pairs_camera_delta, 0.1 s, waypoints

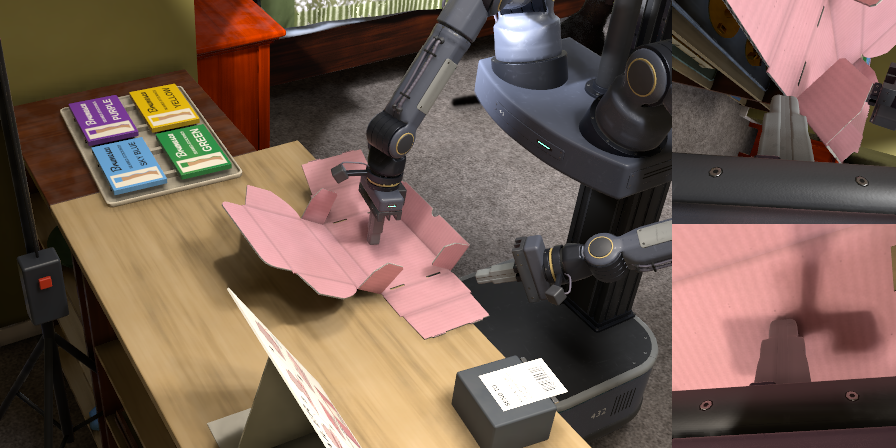R 72 26 1848, -12 83 54, -30 -55 78, 0. L 269 96 1755, -88 17 44, -36 -85 -39, 0. Base. Camera 1870, 4 -79 -61

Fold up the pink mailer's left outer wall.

R: position x=+1 y=+6 z=+5 rotation rx=-0.7 ry=+0.1 rz=+0.3 grip=+1 | L: position x=-18 y=+40 z=+22 rotation rx=+0.4 ry=+0.9 rz=-0.1 grip=+1 | base forward=+0 left=+0 turn_left=+0.0
